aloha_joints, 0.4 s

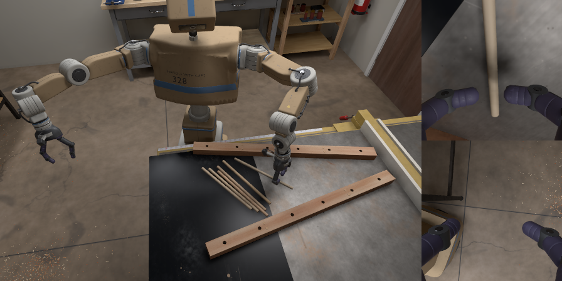R joints 95 37 4 2 -85 -80 120, 525 -481 145, 24 17 -96, 32 -94 -9, 65, tips 0 -41 146, 0 41 147. L joints 106 42 -118 79 -75 7 97, 462 415 31, 6 11 -99, -87 49 0, 23, tips 0 20 130, 0 -20 130. Torso joints 492. Base. Camera 1113 210 987, -66 -9 -75, -11 99 -2
[1.848, 0.725, -2.066, 1.376, -1.300, 0.116, 1.701, 0.18, 0.000, 0.020, 0.130, 0.000, -0.020, 0.130, 1.652, 0.639, 0.071, 0.032, -1.479, -1.391, 2.101, 0.52, 0.000, -0.041, 0.146, 0.000, 0.041, 0.147, 0.492, 0.000, 0.000, 0.000]

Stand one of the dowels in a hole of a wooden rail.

[1.791, 0.717, -2.095, 1.365, -1.221, 0.137, 1.724, 0.11, 0.000, 0.015, 0.130, 0.000, -0.016, 0.131, 1.657, 0.639, 0.072, 0.029, -1.478, -1.394, 2.100, 0.52, 0.000, -0.042, 0.146, 0.000, 0.041, 0.147, 0.491, 0.000, 0.000, 0.000]
